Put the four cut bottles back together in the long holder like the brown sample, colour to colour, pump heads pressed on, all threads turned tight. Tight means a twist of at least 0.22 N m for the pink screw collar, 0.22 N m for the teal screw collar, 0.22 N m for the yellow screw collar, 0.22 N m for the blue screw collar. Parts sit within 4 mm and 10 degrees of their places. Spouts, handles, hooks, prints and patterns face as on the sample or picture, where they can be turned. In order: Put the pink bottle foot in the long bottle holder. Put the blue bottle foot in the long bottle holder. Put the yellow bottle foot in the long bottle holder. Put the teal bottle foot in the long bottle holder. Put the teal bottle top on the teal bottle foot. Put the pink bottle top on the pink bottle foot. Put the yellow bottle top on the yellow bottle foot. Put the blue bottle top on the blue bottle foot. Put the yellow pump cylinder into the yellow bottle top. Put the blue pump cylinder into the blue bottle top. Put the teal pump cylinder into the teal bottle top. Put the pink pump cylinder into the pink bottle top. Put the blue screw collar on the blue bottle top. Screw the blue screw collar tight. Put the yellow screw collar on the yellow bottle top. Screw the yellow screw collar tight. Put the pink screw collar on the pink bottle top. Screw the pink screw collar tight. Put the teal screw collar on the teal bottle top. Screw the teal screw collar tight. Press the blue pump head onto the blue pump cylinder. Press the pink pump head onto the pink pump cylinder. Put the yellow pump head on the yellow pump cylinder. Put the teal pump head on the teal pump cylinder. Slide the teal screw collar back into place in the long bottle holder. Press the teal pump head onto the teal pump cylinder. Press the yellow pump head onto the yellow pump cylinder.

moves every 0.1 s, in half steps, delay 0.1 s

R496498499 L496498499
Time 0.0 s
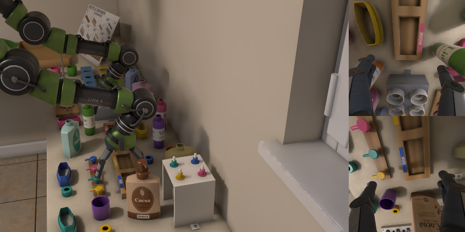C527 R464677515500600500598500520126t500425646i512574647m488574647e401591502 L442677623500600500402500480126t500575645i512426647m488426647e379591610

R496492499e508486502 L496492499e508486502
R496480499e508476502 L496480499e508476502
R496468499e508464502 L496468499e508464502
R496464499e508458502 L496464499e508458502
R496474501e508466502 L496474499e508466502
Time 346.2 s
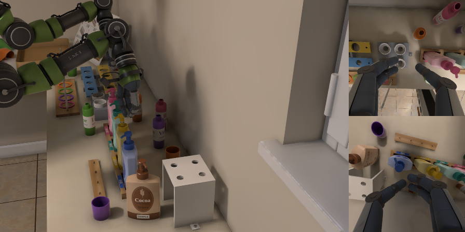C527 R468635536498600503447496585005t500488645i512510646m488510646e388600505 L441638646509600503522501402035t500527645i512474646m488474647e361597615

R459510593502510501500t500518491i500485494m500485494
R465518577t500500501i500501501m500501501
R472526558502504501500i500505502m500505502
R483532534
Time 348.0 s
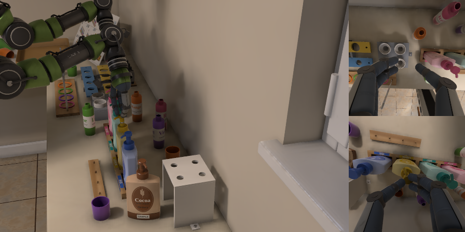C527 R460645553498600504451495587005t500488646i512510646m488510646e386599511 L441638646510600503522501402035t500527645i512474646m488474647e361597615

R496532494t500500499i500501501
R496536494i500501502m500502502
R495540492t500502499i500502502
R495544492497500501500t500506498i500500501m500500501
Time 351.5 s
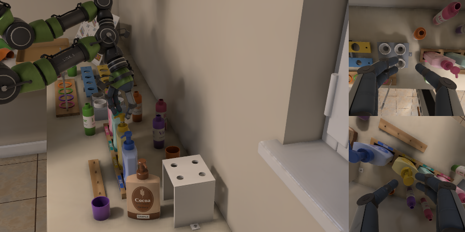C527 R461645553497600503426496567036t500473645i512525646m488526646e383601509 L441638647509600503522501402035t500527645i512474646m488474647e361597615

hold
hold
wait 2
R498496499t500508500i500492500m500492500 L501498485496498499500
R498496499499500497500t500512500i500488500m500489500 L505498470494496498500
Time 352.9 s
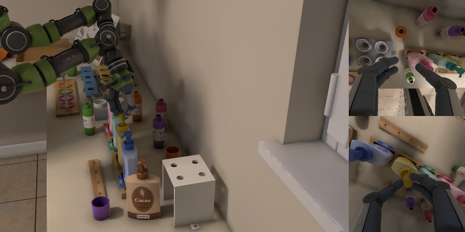C527 R461646553497600503425496566015t500484644i512515646m488517646e383601509 L446638629514598489531485406035t500527645i512474646m488474647e358600609

R499500497503492503500 L506498472493496497500
R500500496506484507500
R500500496505480508500
R500500496507478509500
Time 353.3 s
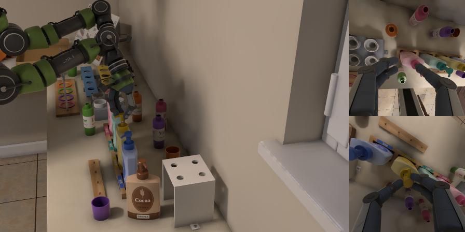C527 R461646553496600504423494563015t500484644i512515646m488517646e383601508 L447638625516598485533480408035t500527645i512474646m488474647e358601608

hold
R500498496503492503500
hold
hold
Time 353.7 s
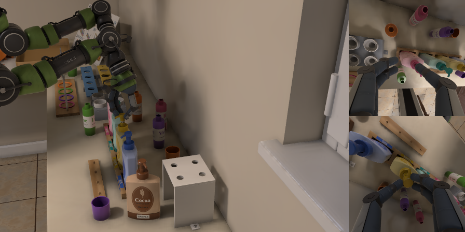C527 R461647553491599506417489555015t500484644i512515646m488517646e383602507 L447638625516598485533480408035t500527645i512474646m488474647e358601608

hold
Rt500506498i500495498m500494498
Rt500501500i500499500m500499500
Rt500499500i500502500m500502500
Rt500498500i500502500
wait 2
R499498497499500497500
R498496499497500497500
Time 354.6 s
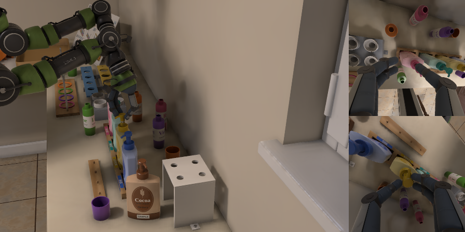C527 R461646553491599506417489555020t500482645i512518646m488519646e383602507 L447638625516598485533480408035t500527645i512474646m488474647e358601608

R496494499498500495500
hold
hold
hold
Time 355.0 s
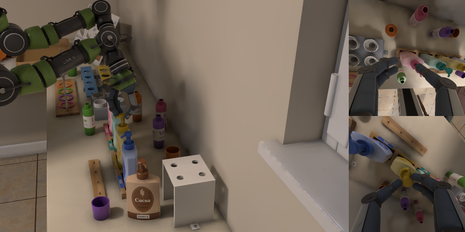C527 R461646553493600505417492555020t500481645i512518646m488519646e383602507 L447638625516598485533480408035t500527645i512474646m488474647e358601608

hold
hold
hold
R499500497
hold
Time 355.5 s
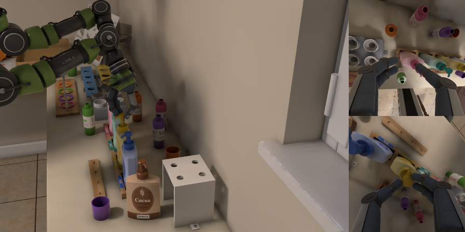C527 R461646553493600505417492555020t500482645i512518646m488519646e383602507 L447638625516598485533480408035t500527645i512474646m488474647e358601608

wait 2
Rt500503501i500496501m500496501
hold
Rt500501500i500496500m500501500
Rt500507497i500495497m500494497
Rt500522489i500483492m500482492
Rt500533480i500474487m500472487
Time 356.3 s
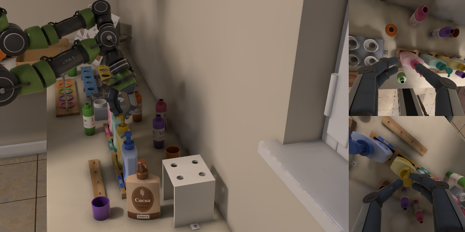C527 R461646553493600505417492555014t500484644i512514646m488517646e383602507 L447638625516598485533480408035t500527645i512474646m488474647e358601608

Ri500474487
Rm500473487
Ri500473486m500472487
R497500497t500531481i500472485m500471486
R497502497
R497504497t500532480i500471485m500471485
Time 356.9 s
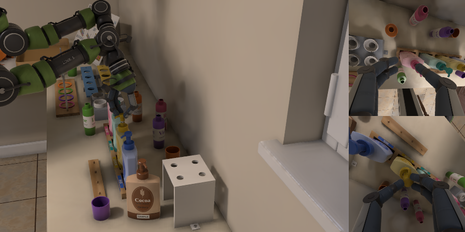C527 R461646553493600505417491555012t500486643i512514646m488516646e383602507 L447638625516598485533480408035t500527645i512474646m488474647e358601608

R497508497t500533479i500470484m500470485
R497514497501500503500
R498518495
R498522495500500504500
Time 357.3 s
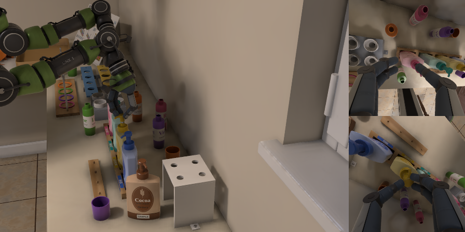C527 R461647553493600506417491555012t500487643i512515646m488516646e382602507 L447638625516598485533480408035t500527645i512474646m488474647e358601608

R496526494500500504500
R496528494502500505500t500532480i500469483m500469484
R494528493
R494526493t500533479i500470484m500469485
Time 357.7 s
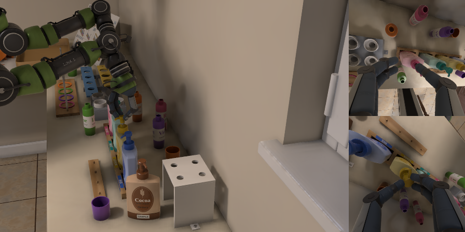C527 R461648553491599507417488555012t500487642i512515646m488517646e383602506 L447638625516598485533480408035t500527645i512474646m488474647e358601608

R494526493
hold
hold
R493530495499496504500
R493534495500492504500
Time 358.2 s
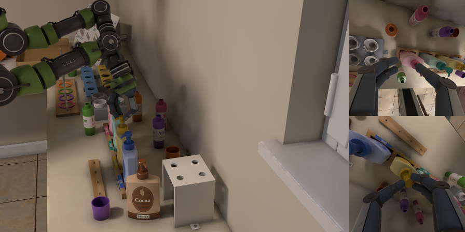C527 R461648553491599508417488555012t500488642i512516646m488518646e383602506 L447638625516598485533480408035t500527645i512474646m488474647e358601608

R493536495502488507500
R491540495502488507500
R491542495500490506500
R493538497500490504500t500528482m500467483
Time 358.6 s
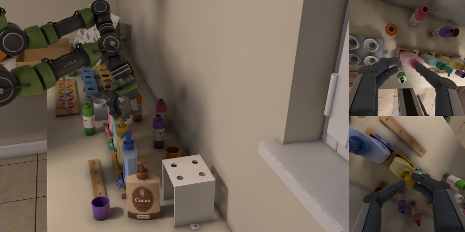C527 R461650553488599508415486550011t500490640i512517646m488518647e384602506 L447638625516598485533480408035t500527645i512474646m488474647e358601608

R493530497
R494514498500494500500t500522487i500474486m500474486
hold
hold
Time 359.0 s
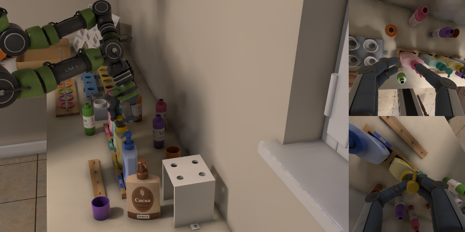C527 R461654553486599508413484546000t500496637i512511644m488511644e383602505 L448638625516598485533480408035t500527645i512474646m488474647e358601608

hold
hold
hold
R501504498499502502500t500518490i500477489m500480490
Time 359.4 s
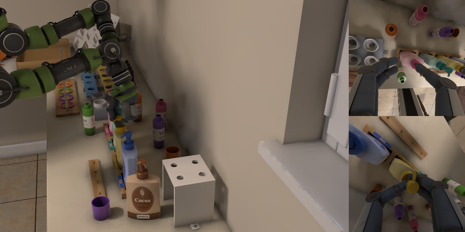C527 R460654552486599508412484545000t500496638i512512644m488511644e383602505 L447638625516598485533480408035t500527645i512474646m488474647e358601608

R503500499499504502500t500513494i500481492m500484493
R505498498500510500500t500509497i500485494m500488495
R505498498500514500500t500507498i500487495m500490496
Rt500506499i500489496m500491497
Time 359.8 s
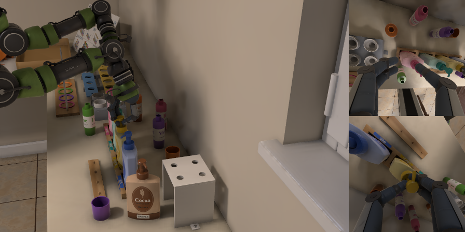C527 R461654552486599508414484548000t500495639i512512645m488511644e384602506 L447638625516598485533480408035t500527645i512474646m488474647e358601608

Rt500506498i500490496m500492497
Rt500505498i500491496m500493497
Rt500505498i500492497m500494498
hold
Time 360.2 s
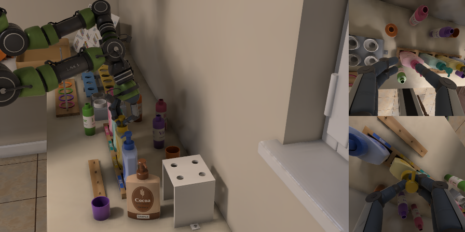C527 R462654552486599508416484551001t500494640i512512645m488511644e384601506 L447638625516598485533480408035t500527645i512474646m488474647e358601608

Rt500503499i500494498m500496498
Rt500501499i500498499m500498499
R497500497t500499500i500501500m500501500
Rt500498500i500502500m500502500
Rt500497501i500503500m500503500
Rt500496501i500504500m500504500
Rt500484504i500514501m500516502
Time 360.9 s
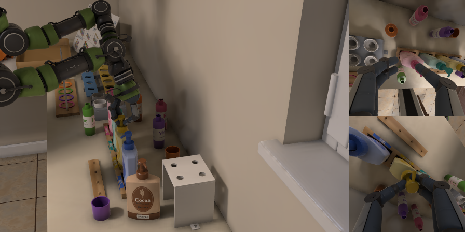C527 R462654552486599508416484551005t500492640i512515645m488513644e384602506 L447638625516598485533480408035t500527645i512474646m488474647e358601608

R498498499t500480504i500520501m500522502
Rt500482504i500516501
Rt500489502i500506501m500507501
hold
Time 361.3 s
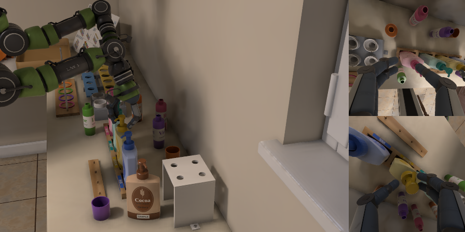C527 R462654552486599508416484551042t500473645i512532646m488532646e384602506 L447638625516598485533480408035t500527645i512474646m488474647e358601608

Rm500498500
Ri500499500
Rt500499500
R499498497
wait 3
R498496499
R498482499
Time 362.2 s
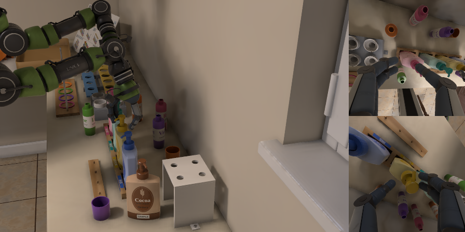C527 R462654552486599508416484551048t500467645i512532647m488532646e384601506 L447638625516598485533480408035t500527645i512474646m488474647e358601608

R498466499
R499442497
R498426493500502500500
R508418473499508497500
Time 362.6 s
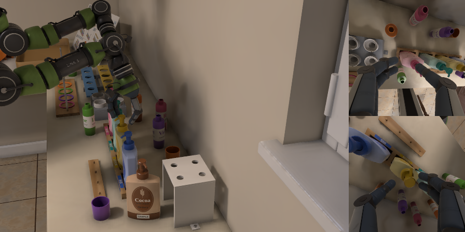C527 R462647553486599509416484551048t500467645i512532647m488532646e385601506 L447638625516598485533480408035t500527645i512474646m488474647e358601608

R518424447497516497500
R529444417496524494500
R537466396494528493500
R541482385492530493500
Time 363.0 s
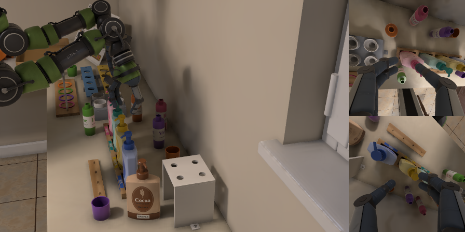C527 R466635541490599508422487562048t500467645i512532647m488532646e387601504 L447638625516598485533480408035t500527645i512474646m488474647e358601608

R543488384492530493500
R541490391492528493500
R536492404494526493500
R527492422494522493500
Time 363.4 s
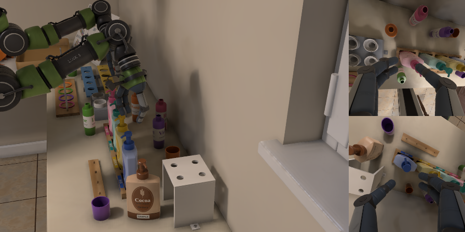C527 R473633524495600505432492573048t500467645i512532647m488532646e388601499 L447638625516598485533480408035t500527645i512474646m488474647e358601608

R520492441495516496500
R511494464497510497500
hold
R500500494
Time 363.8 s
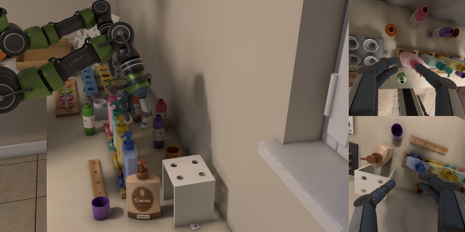C527 R477632515498600504439496579048t500467645i512532647m488532646e390601496 L447638625516598485533480408035t500527645i512474646m488474647e358601608

hold
hold
L485490518t500508500i500492500m500492500
L473480537t500510500i500490500m500490500
L460470562i500492500
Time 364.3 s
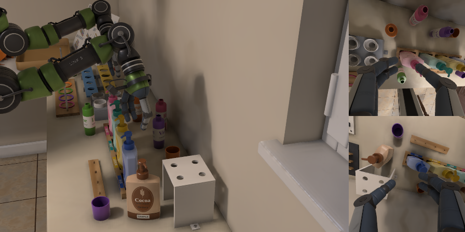C527 R477633514498600504439496579048t500467645i512532647m488532646e390601496 L446637626516598485533480408043t500531646i512470647m488471647e357601609

L453464574
L454466572
L463472559
R498498499 L476484536
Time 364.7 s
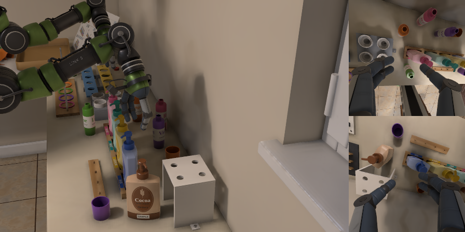C527 R477633515498600503439496579048t500467645i512532647m488532646e390601496 L440632637516597485533480408054t500536645i512465647m488465647e356600613

hold
L495496502
hold
hold
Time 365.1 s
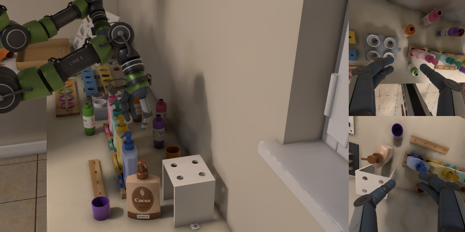C527 R477633515498600503439496579048t500467645i512532647m488532646e390601496 L437631642516598485533480408055t500536645i512465646m488465647e355600615

hold
hold
hold
hold
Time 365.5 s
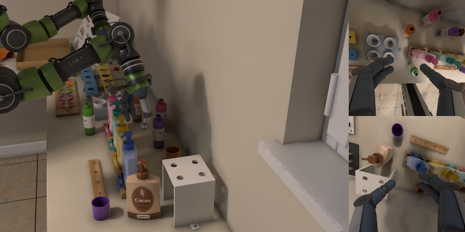C527 R477633515498600503439496579048t500467645i512532647m488532646e390601496 L437630642516598485533480408055t500536645i512465646m488465647e355600615

hold
hold
hold
hold
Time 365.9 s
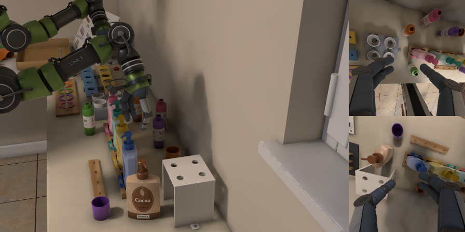C527 R477633515498600503439496579048t500467645i512532647m488532646e390601496 L437630642516598485533480408055t500536645i512465646m488465647e355600615

done
